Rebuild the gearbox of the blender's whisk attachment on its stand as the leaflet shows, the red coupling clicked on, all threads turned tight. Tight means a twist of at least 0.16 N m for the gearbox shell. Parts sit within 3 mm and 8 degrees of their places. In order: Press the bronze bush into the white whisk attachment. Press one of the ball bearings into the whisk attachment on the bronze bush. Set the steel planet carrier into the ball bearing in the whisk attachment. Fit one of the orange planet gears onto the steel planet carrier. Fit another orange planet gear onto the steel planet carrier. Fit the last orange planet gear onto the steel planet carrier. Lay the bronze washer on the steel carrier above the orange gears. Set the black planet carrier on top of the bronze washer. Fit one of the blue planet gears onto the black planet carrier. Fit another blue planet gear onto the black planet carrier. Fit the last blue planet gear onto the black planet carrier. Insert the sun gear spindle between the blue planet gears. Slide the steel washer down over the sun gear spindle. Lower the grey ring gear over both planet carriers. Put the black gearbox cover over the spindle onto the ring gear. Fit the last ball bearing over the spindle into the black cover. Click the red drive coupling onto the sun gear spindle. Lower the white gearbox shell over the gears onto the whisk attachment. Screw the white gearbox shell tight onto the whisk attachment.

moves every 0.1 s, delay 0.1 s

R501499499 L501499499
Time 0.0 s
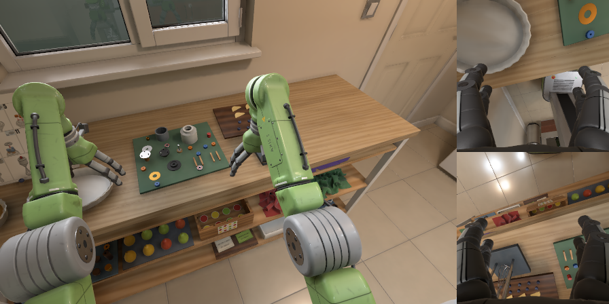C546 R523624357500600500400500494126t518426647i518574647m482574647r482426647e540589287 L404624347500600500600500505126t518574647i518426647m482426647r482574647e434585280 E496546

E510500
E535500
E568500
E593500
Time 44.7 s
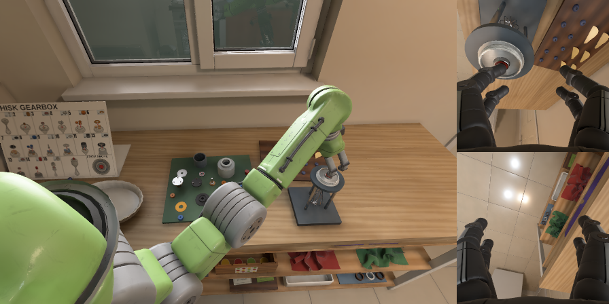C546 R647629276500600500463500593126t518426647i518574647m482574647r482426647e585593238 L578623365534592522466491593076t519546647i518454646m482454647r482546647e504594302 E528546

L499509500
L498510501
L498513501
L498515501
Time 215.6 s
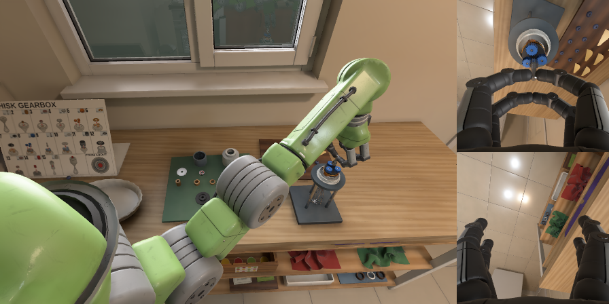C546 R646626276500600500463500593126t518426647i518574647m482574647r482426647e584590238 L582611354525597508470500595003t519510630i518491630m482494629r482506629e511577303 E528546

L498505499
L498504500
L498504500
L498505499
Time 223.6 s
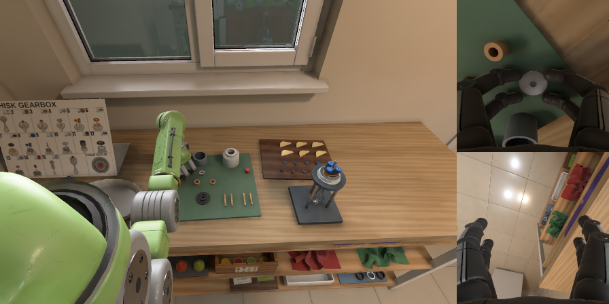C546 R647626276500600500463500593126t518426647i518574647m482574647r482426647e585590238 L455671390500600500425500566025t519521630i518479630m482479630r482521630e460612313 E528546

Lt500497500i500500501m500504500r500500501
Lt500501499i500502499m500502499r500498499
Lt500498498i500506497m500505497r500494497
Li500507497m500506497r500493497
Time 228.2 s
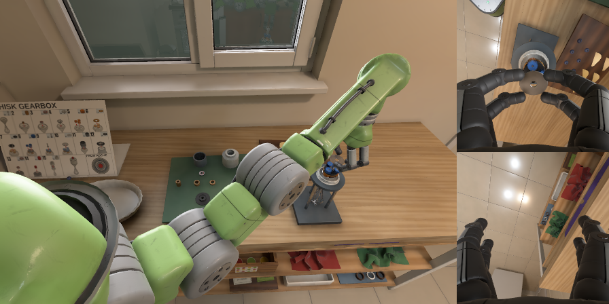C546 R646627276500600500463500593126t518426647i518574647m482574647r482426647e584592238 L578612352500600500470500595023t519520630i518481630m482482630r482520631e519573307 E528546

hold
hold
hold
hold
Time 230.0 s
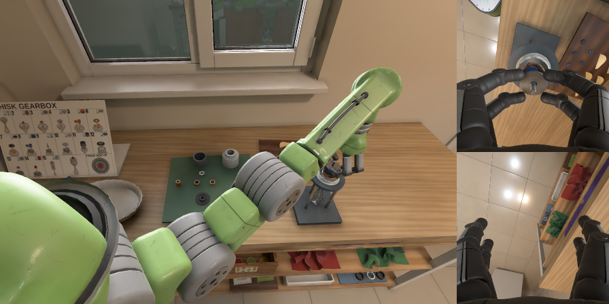C546 R646627276500600500463500593126t518426647i518574647m482574647r482426647e584592238 L578620353500600500470500595023t519520630i518481631m482482630r482519630e519579307 E528546

L499502499
hold
hold
hold
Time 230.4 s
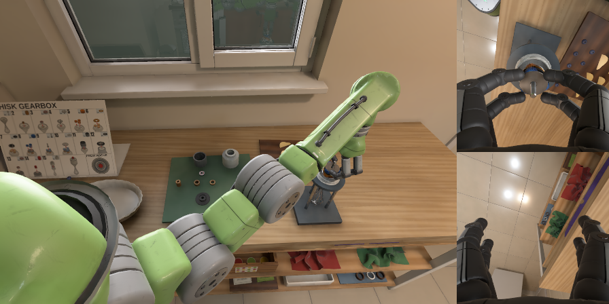C546 R646627276500600500463500593126t518426647i518574647m482574647r482426647e585592238 L578621353500600500470500595023t519520630i518481631m482482630r482520630e519580307 E528546

hold
Lt500499499i500503498m500502499r500496498
Lt500500501i500501500m500501500r500499500
Lt500501500i500499500m500499500r500501500
Lt500502500i500498500m500498500r500502500
Lt500503500i500497500m500497500r500503500
Lt500503500i500496500m500496500r500504500
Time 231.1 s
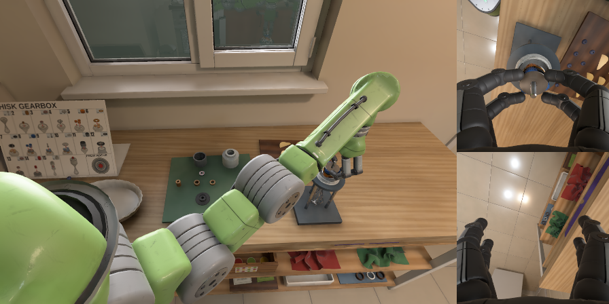C546 R646627276500600500463500593126t518426647i518574647m482574647r482426647e584592238 L578621353500600500470500595027t519522630i518479631m482481630r482521630e519580307 E528546

Lm500496500r500502500
Lm500496500r500501500
Lm500498500
Li500499500m500499500
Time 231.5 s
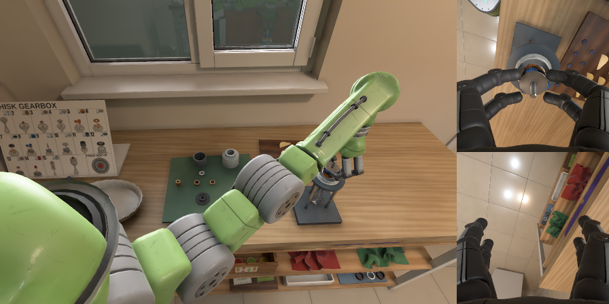C546 R646627276500600500463500593126t518426647i518574647m482574647r482426647e584592238 L578621353500600500470500595032t519525630i518476631m482477630r482523630e519580307 E528546

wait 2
L498489499500499500500t500505500i500495500m500494501r500506500
L496478500t500508500i500492500m500491501r500509500
L488471504500498500500
L478471509500496500500
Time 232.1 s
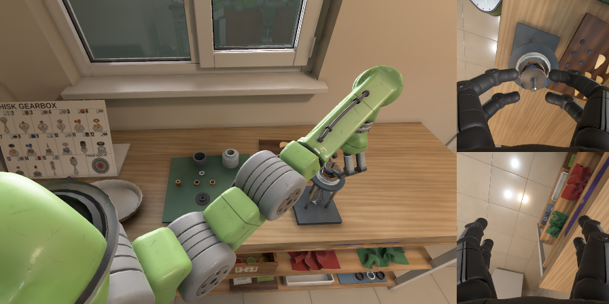C546 R646627276500600500463500593126t518426647i518574647m482574647r482426647e584592238 L578616353500600500469500595041t519529630i518472631m482472631r482528631e519576307 E528546

L467485514500495500500
L458504518499495500500
L454515520499495500500
L455518520500496500500
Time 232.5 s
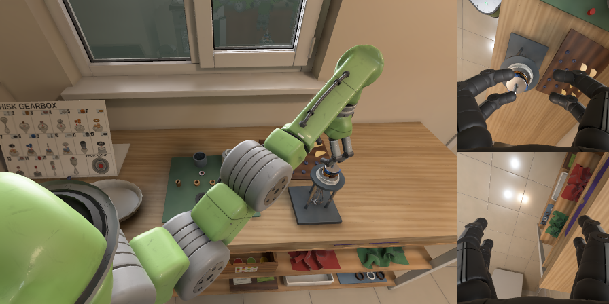C546 R646627276500600500463500593126t518426647i518574647m482574647r482426647e584592238 L562612360500600500462500592048t519533630i518468631m482468631r482532631e508575310 E528546

L456519519500496500500
L457520519500495501500
L457520519500495501500
L457520519500495500500
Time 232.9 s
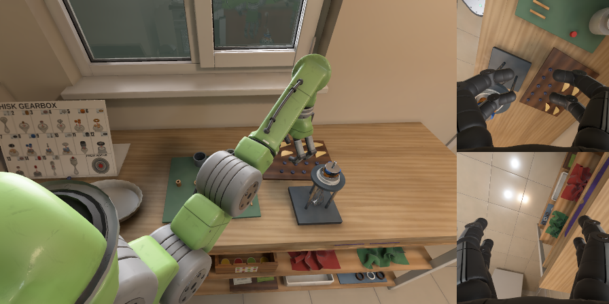C546 R647627276500600500463500593126t518426647i518574647m482574647r482426647e585592238 L544620369500600500455500589048t519533630i518468631m482468631r482532631e498583311 E528546

L456521519500495500500
L457521519500495501500
L457521519500496501500e481514507
L457520519501496500500e481513507
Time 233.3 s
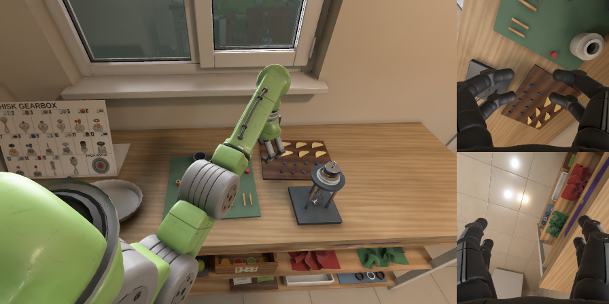C546 R647627276500600500463500593126t518426647i518574647m482574647r482426647e585592238 L528629377500600499449501586048t519533630i518468631m482468631r482532631e491589313 E528546

L457520519501495500500
L458520519500495500500
L458520519500495500500
L457520519501495501500
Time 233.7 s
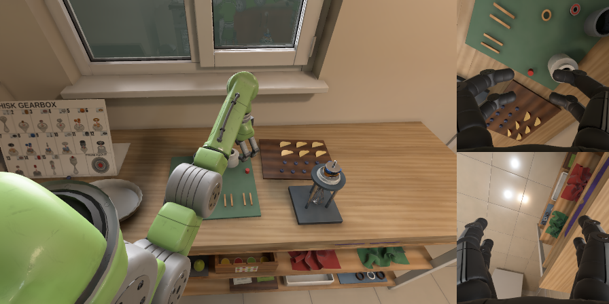C546 R647627276500600500463500593126t518426647i518574647m482574647r482426647e585591238 L507638387500600499443501582049t519533630i518468631m482468631r482532631e480595317 E528546

L457520518501495501500
L457520518501495500500
L457520519501495500500
L459520519501496500500
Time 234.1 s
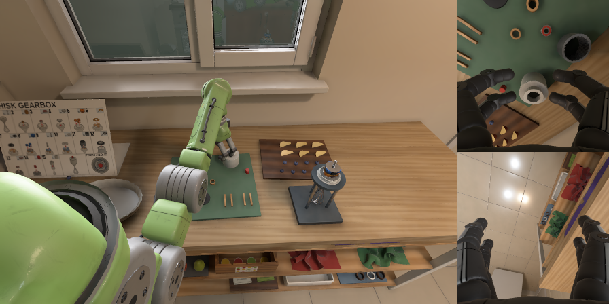C546 R647627276500600500463500593126t518426647i518574647m482574647r482426647e585591238 L488648396500600500437501577049t519533630i518468631m482468631r482532631e473600322 E528546

L464520516
L470519513501499500500
L481516508
L491512503
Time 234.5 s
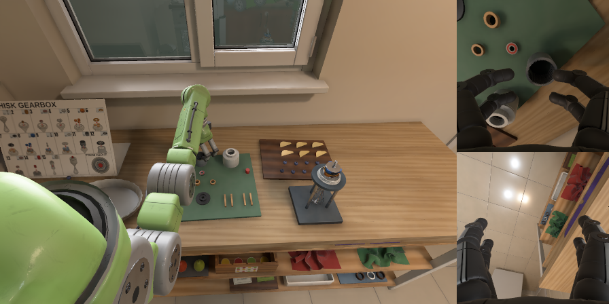C546 R647626276500600500463500593126t518426647i518574647m482574647r482426647e585591238 L474657403501600499434501575049t519533630i518468631m482468631r482532631e467602326 E528546

L497506500
hold
hold
hold
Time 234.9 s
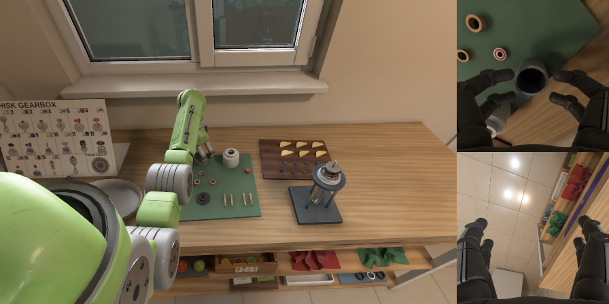C546 R647626276500600500463500593126t518426647i518574647m482574647r482426647e585591238 L472659404500600500434500575049t519533630i518468631m482468631r482532631e467603326 E528546

L500500499
L500502499
L500504498
L500506498
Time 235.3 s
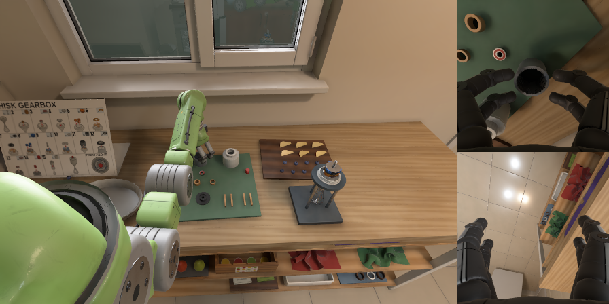C546 R647626276500600500463500593126t518426647i518574647m482574647r482426647e585591238 L472660403500600500434500575049t519533630i518468631m482468631r482532631e467604326 E528546

L500507498
L500507499
L500506499
L499505499
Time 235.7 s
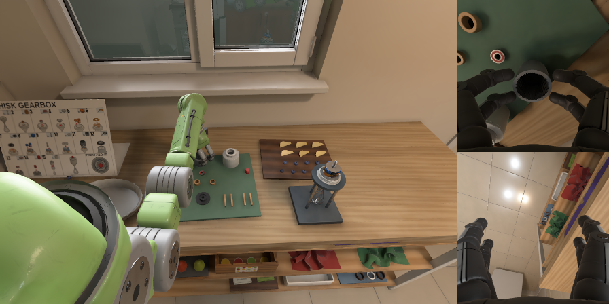C546 R647626276500600500463500593126t518426647i518574647m482574647r482426647e585591238 L472663403500600500434500575049t519533630i518468631m482468631r482532631e467605326 E528546

L499503499
L500501499
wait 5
L501499498
hold
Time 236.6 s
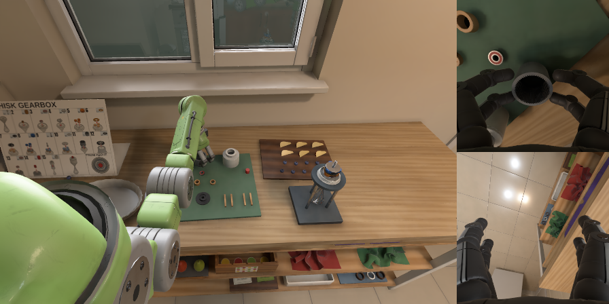C546 R647626276500600500463500593126t518426647i518574647m482574647r482426647e585591238 L472665403500600500434500575049t519533630i518468631m482468631r482532631e467606326 E528546

hold
hold
Lt500495500i500505500m500505500r500495500
hold
Li500505500m500505500r500495500
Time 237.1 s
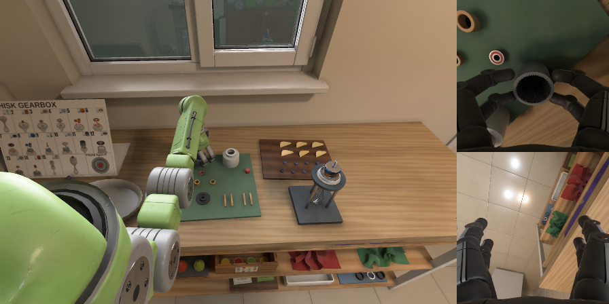C546 R647626276500600500463500593126t518426647i518574647m482574647r482426647e585591238 L473665403500600500434500575044t519530630i518470631m482470631r482530631e467606326 E528546

Lt500495500i500505500m500505500r500495500
Lt500499500i500502499m500502499r500498499
Lt500497499i500506498m500506498r500494498
Lt500494497i500510495m500510495r500490496
Lt500493497i500511495m500511495r500489495
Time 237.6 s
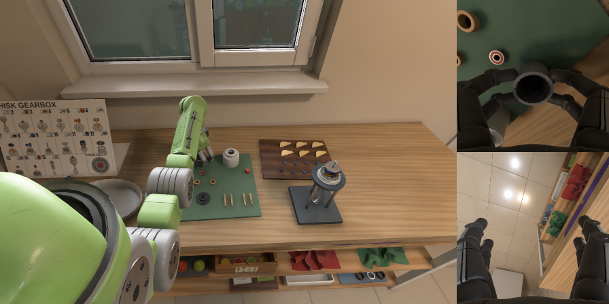C546 R647626276500600500463500593126t518426647i518574647m482574647r482426647e585591238 L473665403500600500434500575038t519527631i518473631m482473631r482527631e467606326 E528546

Lr500489496
Lm500511496
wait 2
L503490497
L509481494500501500500
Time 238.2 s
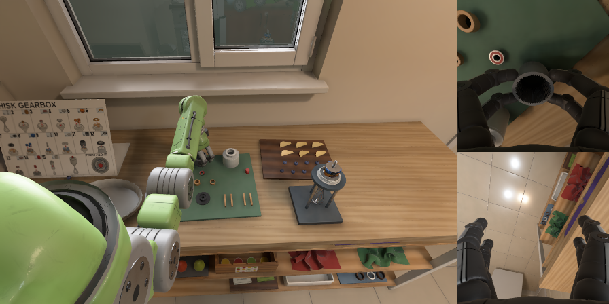C546 R647626276500600500463500593126t518426647i518574647m482574647r482426647e585591238 L473665403500600500434500575038t519527631i518473630m482473630r482527630e467606326 E528546

L521477489500503501500
L533476483499504500500
L539473480499505500500
L541472479500505500500
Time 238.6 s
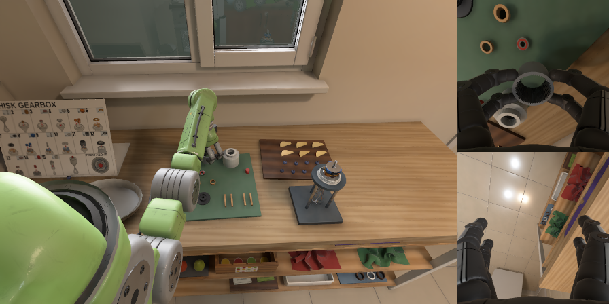C546 R647626276500600500463500593126t518426647i518574647m482574647r482426647e585591238 L484654398500600500438500578038t519527631i518473630m482473630r482527630e471604323 E528546

L542472479500505500500
L542472479499505500500e519489494
L542472480499505500500e519486495
L541473480499505500500
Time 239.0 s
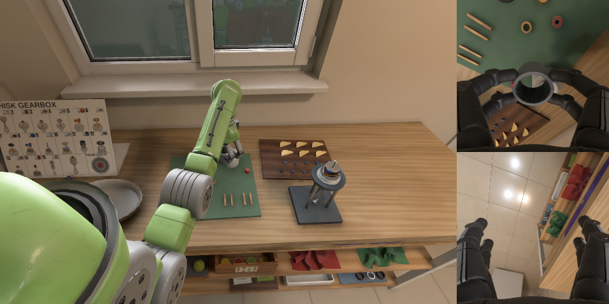C546 R647627276500600500463500593126t518426647i518574647m482574647r482426647e585591238 L504641388499600501445499583038t519527631i518473630m482473630r482527630e481598317 E528546

L542472479499506499500
L541473479499506499500
L541472479499505500500
L542472479500505500500
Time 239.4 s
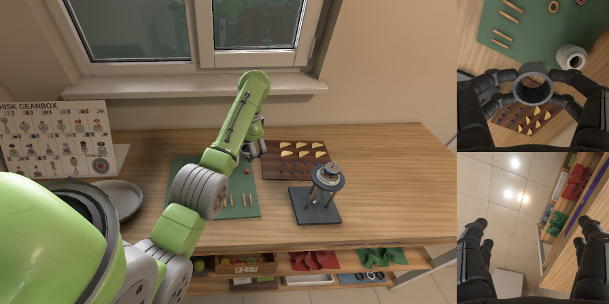C546 R647628276500600500463500593126t518426647i518574647m482574647r482426647e585592238 L523630379500600500452500588038t519527631i518473630m482473630r482527630e489590313 E528546

L541472480500505500500
L541472480499505499500
L541472479499506499500
L541472479500506499500e524482498
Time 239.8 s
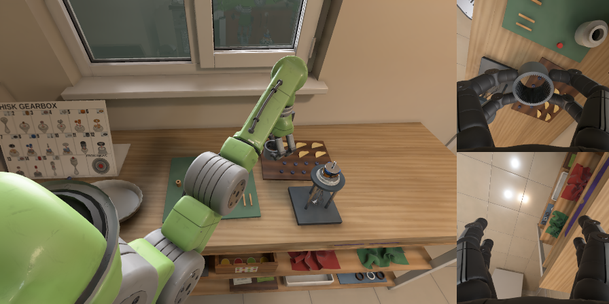C546 R647628276500600500463500593126t518426647i518574647m482574647r482426647e585592238 L539619371500600500458500591038t519527631i518473630m482473630r482527630e495582311 E528546

L541473479500505500500
L541475479500505500500
L543478478500505499500e527485498
L543482478500505499500
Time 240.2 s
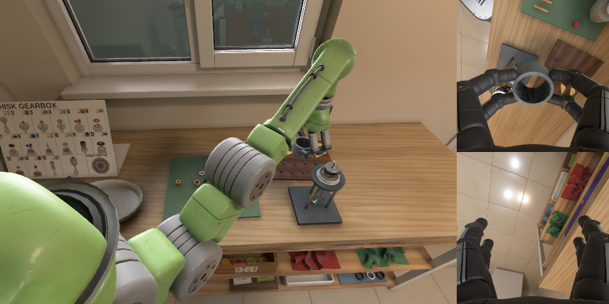C546 R646627276500600500463500593126t518426647i518574647m482574647r482426647e585592238 L561607361499600500467500594038t519527631i518473630m482473630r482527630e509570309 E528546

L539489480
L534496482500501499500
L524503487500501499500
L514504492
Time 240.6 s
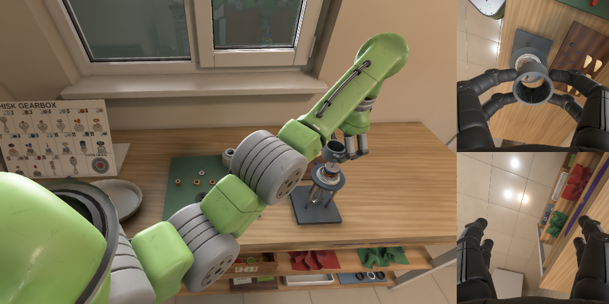C546 R646627276500600500463500593126t518426647i518574647m482574647r482426647e584591238 L576605353499600500470500595038t519527631i518473630m482473630r482527630e518566308 E528546

L505503496
hold
hold
hold
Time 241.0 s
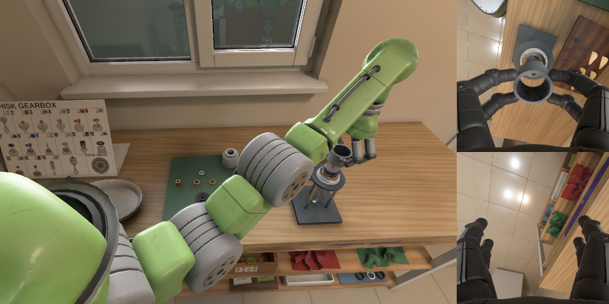C546 R646627276500600500463500593126t518426647i518574647m482574647r482426647e584591238 L578605353500600500470500595038t519527631i518473630m482473630r482527630e520567308 E528546

hold
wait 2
L497499500
hold
hold
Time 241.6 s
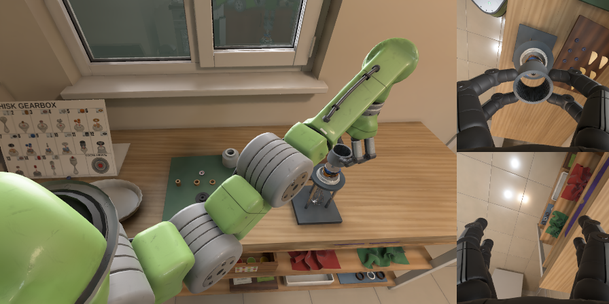C546 R646627276500600500463500593126t518426647i518574647m482574647r482426647e584591238 L578605353500600500470500595038t519527631i518473630m482473630r482527630e519567308 E528546

hold
hold
Lt499493496i500510497m500510497
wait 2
L498506499
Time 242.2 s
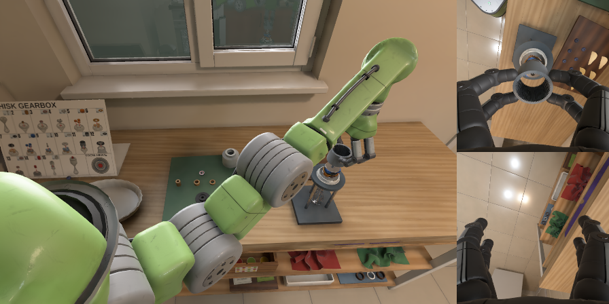C546 R646627276500600500463500593126t518426647i518574647m482574647r482426647e584591238 L578605353500600500470500595038t518527630i518473631m482473631r482527630e519567308 E528546

L498513499
L498516499
L498515500
L498511500
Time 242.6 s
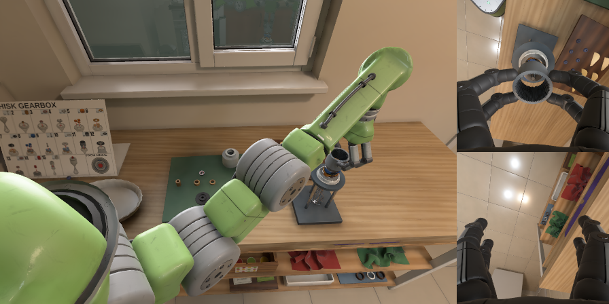C546 R646627276500600500463500593126t518426647i518574647m482574647r482426647e584591238 L578611353500600500470500595039t518527630i518473631m482473631r482527630e519573308 E528546

L498506499
L498506499
L498508499
L498509499
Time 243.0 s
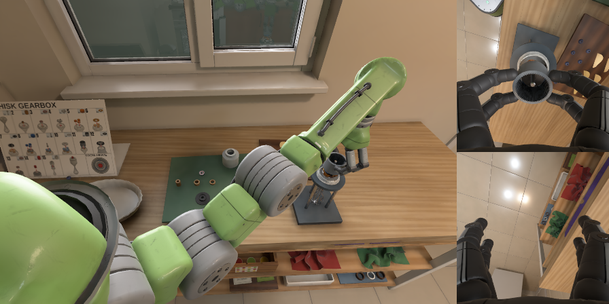C546 R646627276500600500463500593126t518426647i518574647m482574647r482426647e584591238 L578615353500600500470500595039t518527630i518473631m482473631r482527630e519576307 E528546

L499508499
L499508500
L498509500
L498509499
